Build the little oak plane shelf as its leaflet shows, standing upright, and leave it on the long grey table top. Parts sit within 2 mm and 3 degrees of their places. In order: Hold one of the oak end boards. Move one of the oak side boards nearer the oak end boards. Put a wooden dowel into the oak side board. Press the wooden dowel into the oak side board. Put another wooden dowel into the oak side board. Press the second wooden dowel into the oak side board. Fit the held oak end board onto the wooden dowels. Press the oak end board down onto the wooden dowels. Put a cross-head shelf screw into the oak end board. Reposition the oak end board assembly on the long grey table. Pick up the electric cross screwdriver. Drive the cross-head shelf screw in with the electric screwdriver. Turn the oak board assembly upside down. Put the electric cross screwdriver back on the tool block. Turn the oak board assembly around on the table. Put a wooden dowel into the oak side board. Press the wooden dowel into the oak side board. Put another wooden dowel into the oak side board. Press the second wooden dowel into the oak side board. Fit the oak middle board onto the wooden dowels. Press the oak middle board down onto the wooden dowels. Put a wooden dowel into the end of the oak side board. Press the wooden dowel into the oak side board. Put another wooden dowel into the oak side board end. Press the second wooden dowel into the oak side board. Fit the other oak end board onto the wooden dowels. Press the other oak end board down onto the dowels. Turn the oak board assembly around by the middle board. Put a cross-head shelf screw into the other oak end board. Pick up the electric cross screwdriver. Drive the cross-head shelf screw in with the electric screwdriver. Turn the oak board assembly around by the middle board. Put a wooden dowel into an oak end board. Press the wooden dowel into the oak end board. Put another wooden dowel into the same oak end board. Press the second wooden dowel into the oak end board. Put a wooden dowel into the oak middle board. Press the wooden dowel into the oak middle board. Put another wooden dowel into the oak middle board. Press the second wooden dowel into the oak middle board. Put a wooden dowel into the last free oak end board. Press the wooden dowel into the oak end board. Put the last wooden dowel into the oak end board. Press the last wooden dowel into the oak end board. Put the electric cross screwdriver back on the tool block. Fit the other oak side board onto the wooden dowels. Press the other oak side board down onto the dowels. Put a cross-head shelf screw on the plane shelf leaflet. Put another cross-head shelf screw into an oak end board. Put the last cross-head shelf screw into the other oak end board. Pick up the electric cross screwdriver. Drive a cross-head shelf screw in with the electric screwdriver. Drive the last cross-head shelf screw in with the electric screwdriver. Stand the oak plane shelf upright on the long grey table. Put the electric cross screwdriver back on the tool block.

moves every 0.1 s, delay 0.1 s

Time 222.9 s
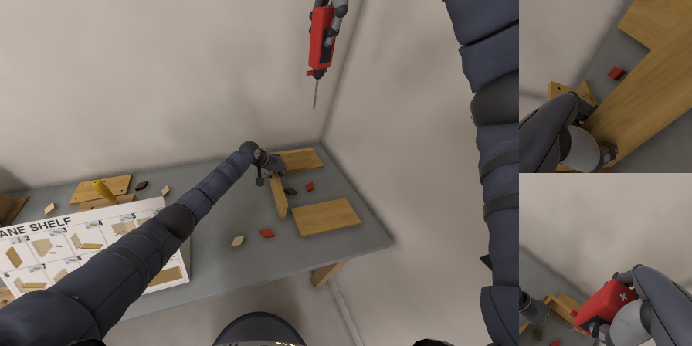C547 R535523370500600500470500595035t517525624i522575626m506575625r488566621l472571609e586528306 L514648382494595530402499481009t515465624i522441625m505440625r488440622l472441610e449600301 E500547

Rr500503501 Lt504467483i500519492m500509496r501506498l501503499
Rr500507502 Lt503471487i504517494m500508497r500505498
Lt501476490i503515494m500507497r500503499l500501500
Rr500499500 L500499499t499482494i501511496m500505498
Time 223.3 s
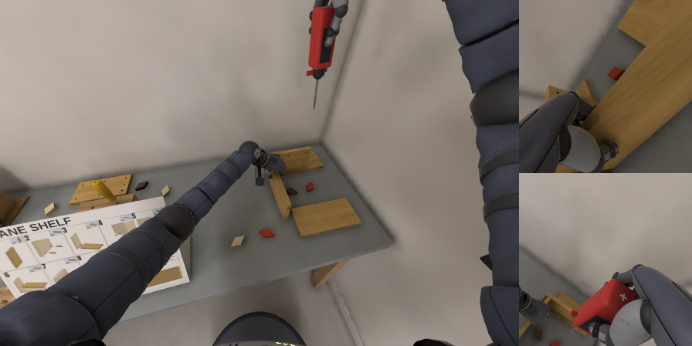C547 R535523370500600500470500595035t517525624i522575626m506575625r488568621l472571609e586528306 L515648382494595530402499481010t517465624i520440625m504440625r487441622l473442609e449600301 E500547

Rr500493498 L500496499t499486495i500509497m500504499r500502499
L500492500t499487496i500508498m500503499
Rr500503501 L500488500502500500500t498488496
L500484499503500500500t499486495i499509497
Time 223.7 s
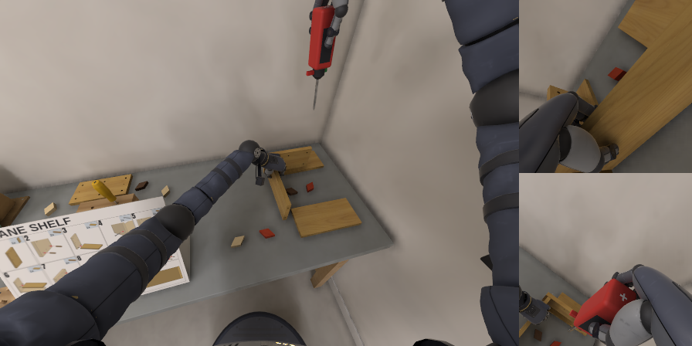C547 R535523370500600500470500595035t517525624i522575626m506575625r488562620l472571609e586528306 L515646382494595530402499481011t516467624i521440626m504440625r487441622l472442610e449600300 E500547

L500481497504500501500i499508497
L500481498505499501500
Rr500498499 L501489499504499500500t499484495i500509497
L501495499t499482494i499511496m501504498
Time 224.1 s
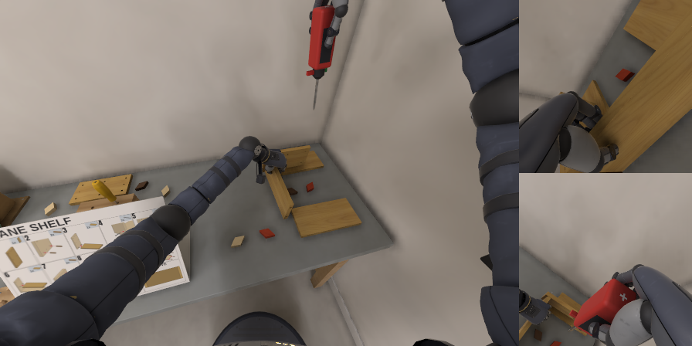C547 R535523370500600500470500595035t517525624i522575626m506575625r488568622l472571609e586528306 L515640382492593535402499480011t516466624i521440626m504440625r487441621l472442610e447600301 E500547

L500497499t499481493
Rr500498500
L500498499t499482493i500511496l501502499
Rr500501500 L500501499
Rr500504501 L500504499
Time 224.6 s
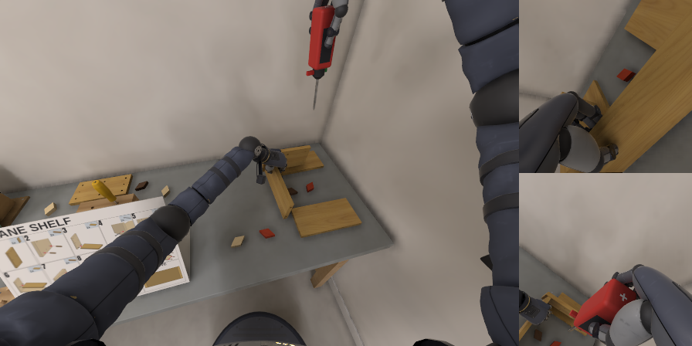C547 R535523370500600500470500595035t517525624i522575626m506575625r488565621l472571609e586528306 L515640382492593536402499480011t516466624i521440626m504440625r487441621l472442609e446601300 E500547

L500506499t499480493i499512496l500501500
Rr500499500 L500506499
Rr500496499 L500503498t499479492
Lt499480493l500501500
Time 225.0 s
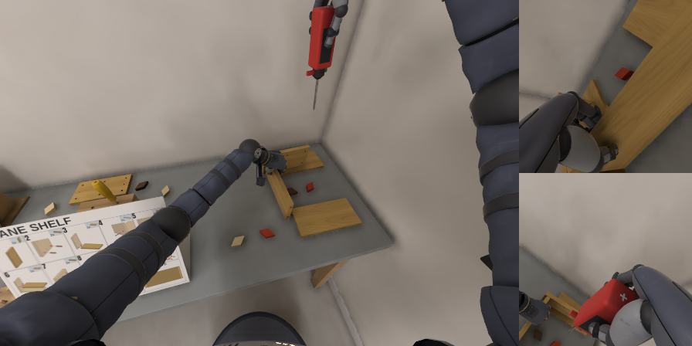C547 R535523370500600500470500595035t517525624i522575626m506575625r488567621l472571609e586528306 L515642382493593536402500480011t515466624i521440626m504441625r487442621l473443609e447601300 E500547

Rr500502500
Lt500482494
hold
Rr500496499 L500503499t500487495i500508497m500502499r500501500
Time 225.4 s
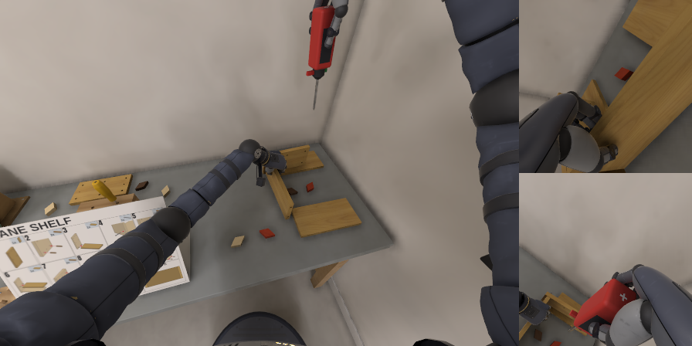C547 R535523370500600500470500595035t517525624i522575626m506575625r488568621l472571609e586528306 L515642382493593536402500480011t515466624i520440626m504441625r487442621l472443609e446602300 E500547

Rr501493498 Lt500495499i500503499m500501500r500501500
Rr500496499 Lt500501500i500499500m500499500r500499500l500499500
Rr500505501 Lt500502500i500498500m500498500r500497500l500497500
Lt500503500i500497500m500496500r500496500l500496500
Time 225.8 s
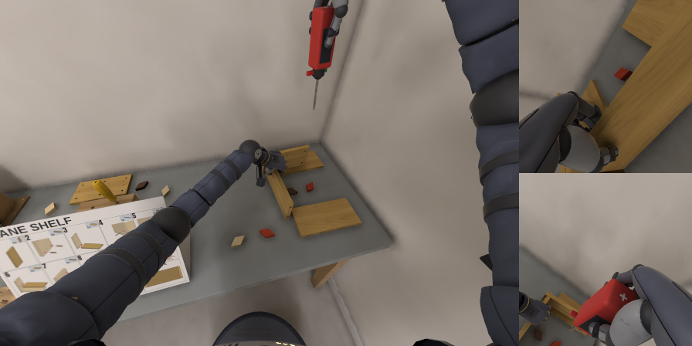C547 R535523370500600500470500595035t517525624i522575626m506575625r488563620l472571609e586528307 L515643382493593536402500480014t515468624i521439626m504440625r487441621l472443609e447602300 E500547

Lt500504500i500496500m500495500r500495500l500495500
Rr500494499 Lt500505500i500495500m500495500r500493500l500491500
Ll500491500
hold
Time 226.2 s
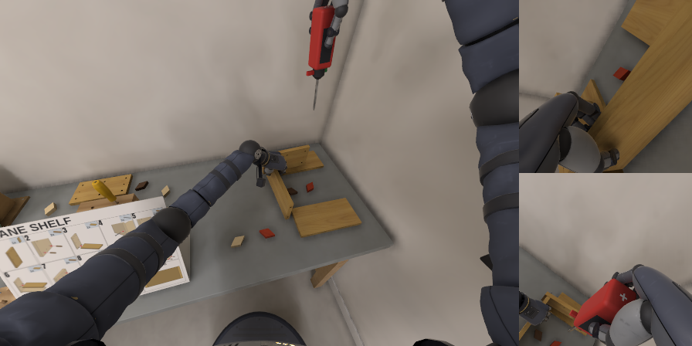C547 R535523370500600500470500595035t517525624i522575626m506575625r488565621l472571609e586528306 L515643382492593536402500480024t514473624i521434626m504434625r487434621l472434609e447602300 E500547

Rr500506501
hold
Lm500499501
Rr500495499
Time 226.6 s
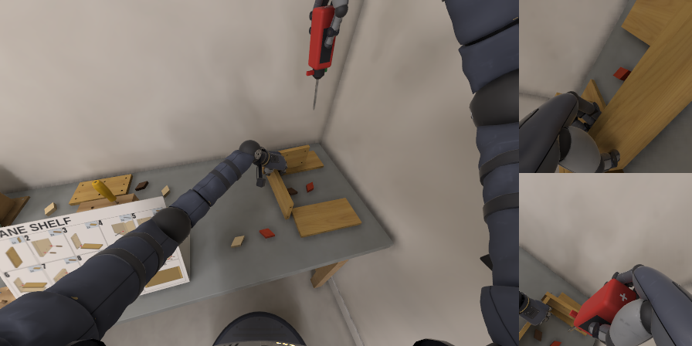C547 R535523370500600500470500595035t517525624i522575626m506575625r488568621l472571609e586528306 L515643382492593536402500480026t514474624i521433626m504433625r487432621l473430609e447602300 E500547

hold
hold
Rr500505501 L500500500
L500501500499499500500
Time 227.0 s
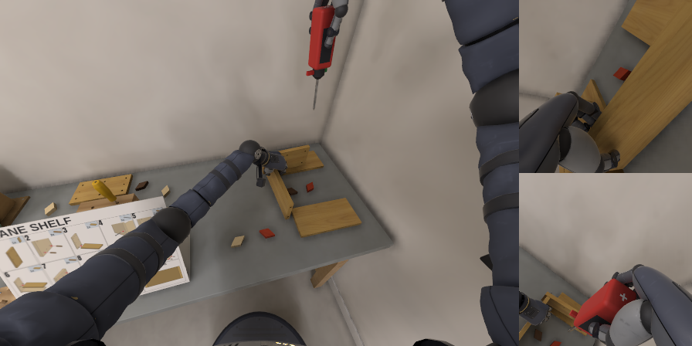C547 R535523370500600500470500595035t517525624i522575626m506575625r488563620l472571609e586528306 L515643382492593536402500480026t514474624i521433626m504432626r487432621l473430609e447602300 E500547

L500502499499498500500
Rr500496499 L500502499499498500500
Rr500492498
Rr500494499 L500501500499499499500
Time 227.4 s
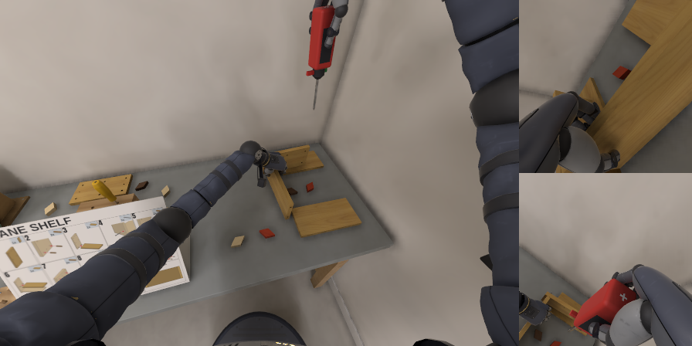C547 R535523370500600500470500595035t517525624i522575626m506575625r488566621l472571609e586528306 L515644382492594534402499478026t514474624i521433626m504432626r487432621l473430609e447602300 E500547

Rr500505501 L500502500499498499500
L500502499499498500500
L500502499499498500500
Rr500496499 L500502500499498500500
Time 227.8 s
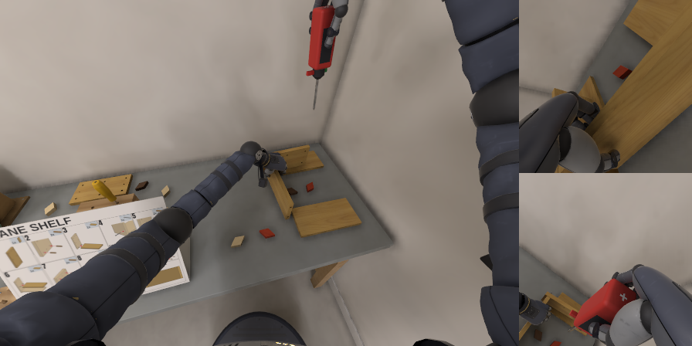C547 R535523370500600500470500595035t517525624i522575626m506575625r488568621l472571609e586528306 L515645382491594533403500476026t514474624i521433626m504432626r487432621l473430609e448602300 E500547

Rr500493498 L500502500
L500501500500498499500
Rr500504501 L499501499499498499500
L499501499499498500500
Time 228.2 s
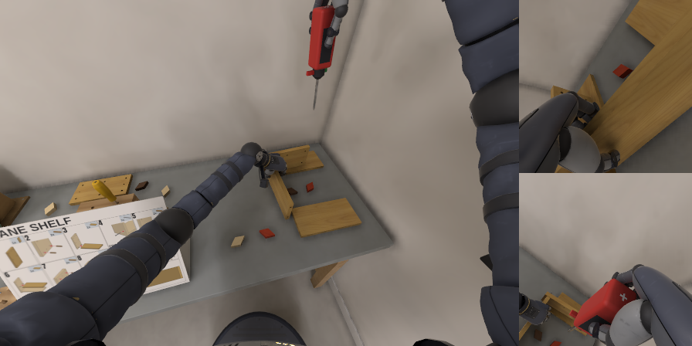C547 R535523370500600500470500595035t517525624i522575626m506575625r488562619l472571609e586528306 L515646382491595531404500473026t514474624i521433626m504432626r487432621l473430609e448602299 E500547

L500501500499498500500
Rr500497499 L501502500
Rr500494499 L500502500499499499500
L500502499499498499500
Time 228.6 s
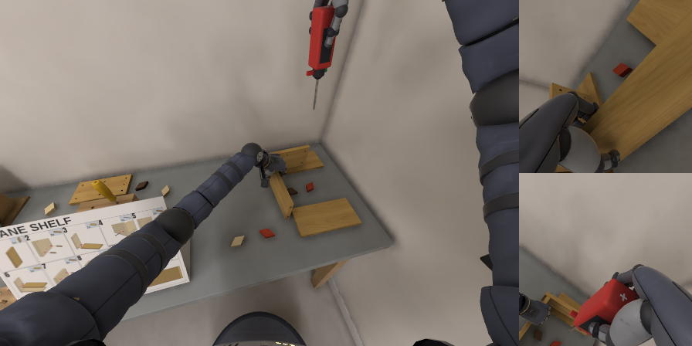C547 R535523370500600500470500595035t517525624i522575626m506575625r488566620l472571609e586528306 L515647382491595530404500471026t514474624i521433626m504432626r487432621l473430609e449602299 E500547

Rr500504501
hold
hold
Rr500498500 Lt501495500i500506500m500506500r500505500l500505500
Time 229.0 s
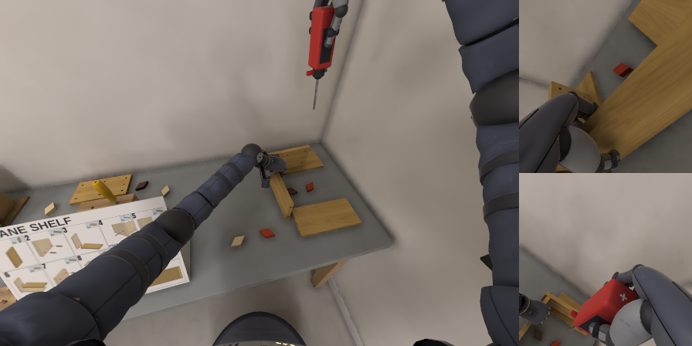C547 R535523370500600500470500595035t517525624i522575626m506575625r488567621l472571609e586528307 L515648381491595529405500469026t514474624i521433626m504432626r487432621l473430609e449602299 E500547

Rr500494498
Rr500496499 Lt500495500i500506499m500506499r500505500l500505500
Rr500504501 Lt500496500i500506499m500506499r500505500l500505500
Lt500496500i500505500m500506500r500505500l500505500
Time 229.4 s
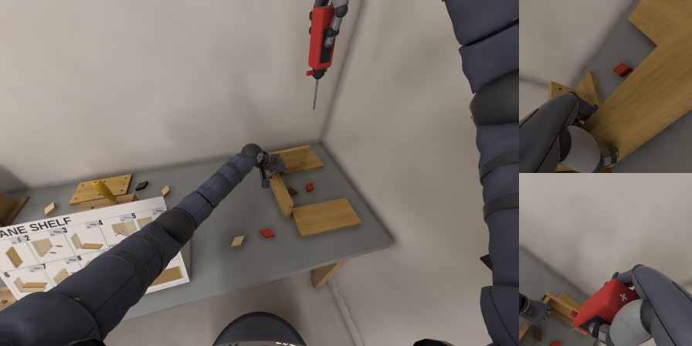C547 R535523370500600500470500595035t517525624i522575626m506575625r488563620l472571609e586528306 L515648381491595529405500469015t515469624i521439625m504439625r487438621l472436609e449602299 E500547

Lt500501500i500499500m500501500r500506500l500506500
Rr500497499 Lt502477491i500510496m500505497
Rr500494498 Lt506457477i499521490m500510494r501506498
Lt509446461i499529484m501515491r502509496l501504499
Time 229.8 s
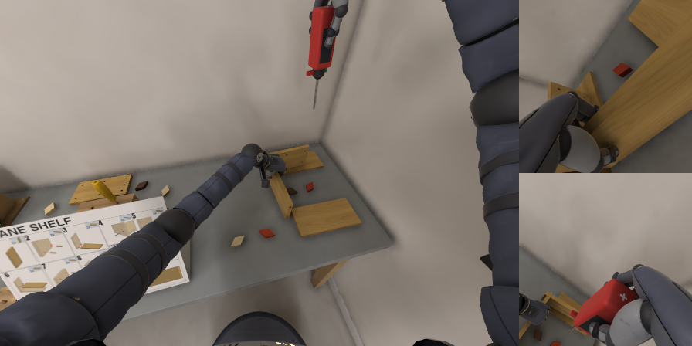C547 R535523370500600500470500595035t517525624i522575626m506575625r488566621l472571609e586528306 L515648381491595529405500469011t515467624i521441625m504441625r487441622l472441610e449602299 E500547

Rr500502501 Lt509448463m501515492r502510496
Rr500506502 Lt509448463i501531484m501517492l501504499
Lt508449463i500531483
Rr500501500 Lt507450465l500503499
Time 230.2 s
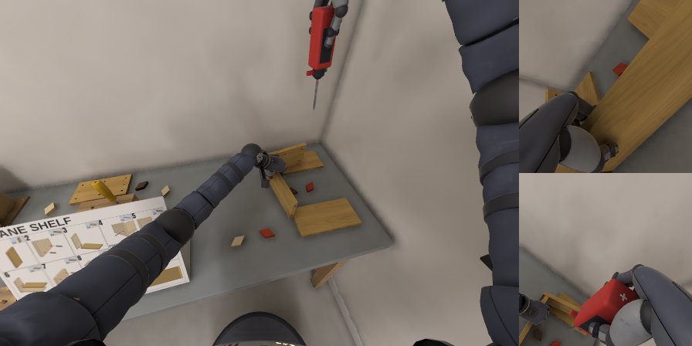C547 R535523370500600500470500595035t517525624i522575626m506575625r488567621l472571609e586528306 L515648381491595529405500470009t517465623i520441625m504441625r488443622l473444609e449602299 E500547

Rr500495499 L500499500t505453469i499529485m500515492r501508497
Lt504456472i499527486m500514493r501507497
Rr500499500 L500497500t503459476i499525488m501512494r500506497l501502500
Rr500505501 L500494500t503460478i499524489l501501500
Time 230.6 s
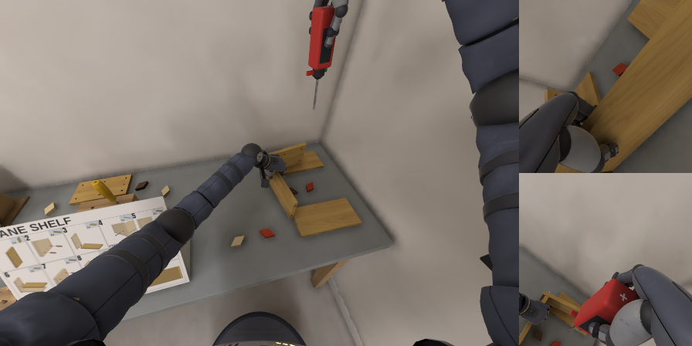C547 R535523370500600500470500595035t517525624i522575626m506575625r488564621l472571609e586528306 L515648381491595529405500470009t517465623i521441625m503442625r488443622l472444609e449602299 E500547

L500491500501500500500t502462480i498523490m501511495
L500488499502501500500t501462480r501505498
Rr500495499 L500488498503502500500t501463481i498522490
Rr501493498 L500488498503502501500t499464482i495521490m500510495
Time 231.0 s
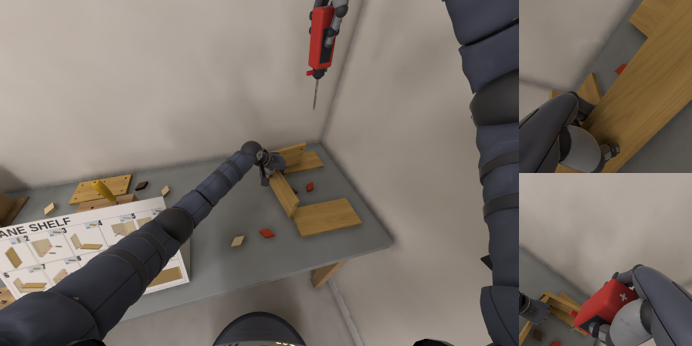C547 R535523370500600500470500595035t517525624i522575626m506575625r487569622l472571609e586528306 L515645381491595530404500471009t518466624i525441626m505442625r487443621l473444609e448602299 E500547

Rr500497499 L500486498504503501500t499465483
Rr500505501 L500485498504504500500
L500489498503503499500t499464482i495523490l501503499
Rr500503501 L500493499502501499500t499463481i495523489l502504499
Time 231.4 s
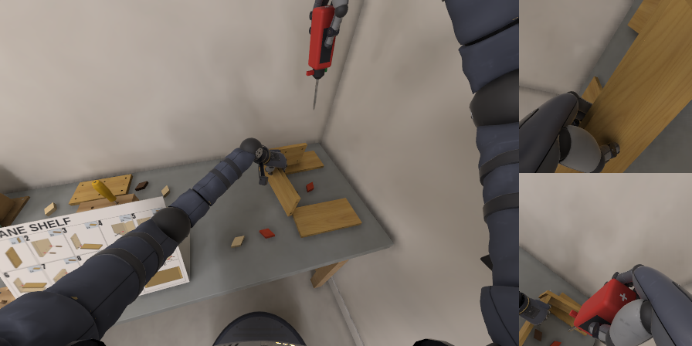C547 R535523370500600500470500595035t517525624i522575626m506575625r488567621l472571609e586528306 L515640381491593535403500476009t518466624i525441626m505442625r488443622l472442610e446602299 E500547

Rr500494498
hold
Rr500498499 Li500522490l503504498
Rr500505502 Lt500461479i503524489m500511495l502501499
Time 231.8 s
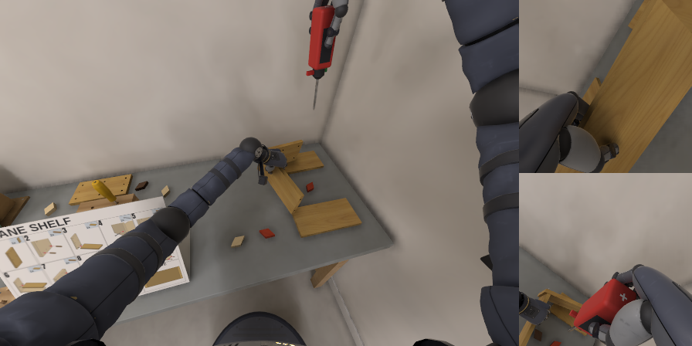C547 R535523370500600500470500595035t517525624i522575626m506575625r488563620l472571609e586528306 L515640381491593535403500476009t517466624i517441625m505442625r488444621l473445609e446602300 E500547

Ll501501499
Rr500502501 L501496498i496523489m500510495l500501499
L500496498501500499500t500462480
hold
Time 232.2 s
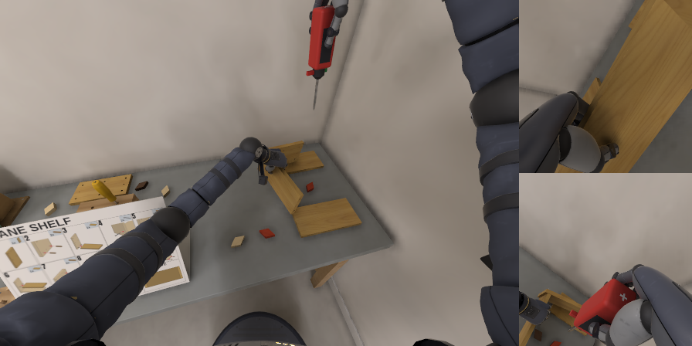C547 R535523370500600500470500595035t517525624i522575626m506575625r488568622l472571609e586528306 L515639381491593535403500476009t517466624i519441625m504442625r488444621l474443609e446602300 E500547

hold
L500498499t499462481i499522490l499501500
Lt494485496i500510498
Lt494483497i498521491
Lt495481496i495522490m500509495l500501500
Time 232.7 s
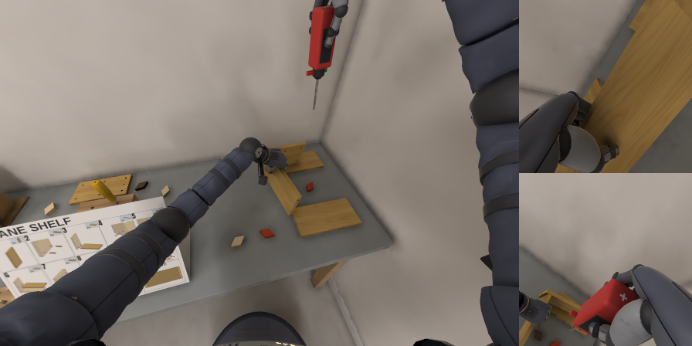C547 R535523370500600500470500595035t517525624i522575626m506575625r488567622l472571609e586528306 L515639381492593536403501476010t516467624i524441626m504443625r488443621l473442609e446602299 E500547

Lt497478494i495519490m500507496r500503499
Lt499474494i492516492m500504498
Lt502475495i495513494l501502499
Lt504475495i502514493r501504498l500503499
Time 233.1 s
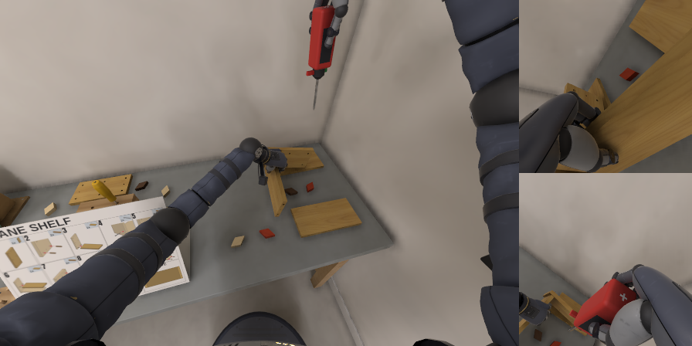C547 R535523370500600500470500595035t517525624i522575626m506575625r488567622l472571609e586528306 L515640381492593536403501476011t510474627i518449622m504446623r487444621l473441609e446602299 E500547

hold
hold
hold
hold
